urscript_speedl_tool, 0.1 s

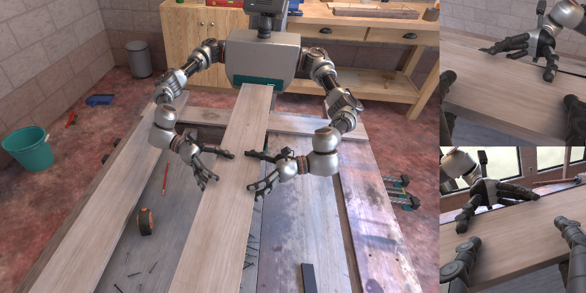R 5 627 595, 89 22 -41, -44 10 -89, 126, tips 0 -52 151, 23 62 151, 0 103 128, -23 62 150. L 99 630 575, -98 21 3, 1 -9 100, 126, tips 0 76 144, 23 -77 144, 0 -104 127, -23 -76 144. Base. Camera 765, 0 67 74, 100 0 0

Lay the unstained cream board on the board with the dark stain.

speedl(in_tool([0.000, 0.000, 0.000, 0.00, 0.00, 0.00]), a=5) # right
rq_move(7) # right
set_thumb([0.000, 0.000, 0.000]) # right
set_index([0.000, 0.000, 0.000]) # right
set_middle([0.000, 0.000, 0.000]) # right
set_ring([0.000, 0.011, 0.000]) # right
speedl(in_tool([0.000, 0.000, 0.000, 0.00, 0.00, 0.00]), a=5) # left
rq_move(0) # left
set_thumb([0.000, 0.015, -0.009]) # left
set_index([0.000, 0.000, 0.000]) # left
set_middle([0.000, -0.010, 0.000]) # left
set_ring([0.000, -0.010, -0.001]) # left
set_base([0.018, -0.326, 0.04])
